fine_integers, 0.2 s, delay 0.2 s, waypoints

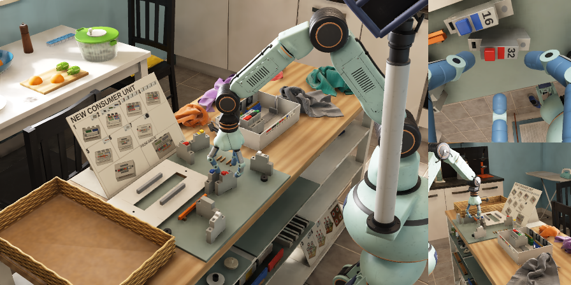R 418 229 111, -3 0 -100, -72 -69 2, 60, tips 0 -38 146, 33 19 147, -33 19 146. Base. Camera -331 1342 1074, 49 -68 -54, -81 -59 0
41756,22897,11104,28804,-12233,-471,5959,0,-3773,14633,3281,1922,14666,-3252,1894,14644,0,0,0

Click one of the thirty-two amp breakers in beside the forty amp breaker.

41734,22926,10620,28840,-12198,-479,5985,0,-3796,14638,3234,1893,14692,-3247,1848,14654,1,-8,0
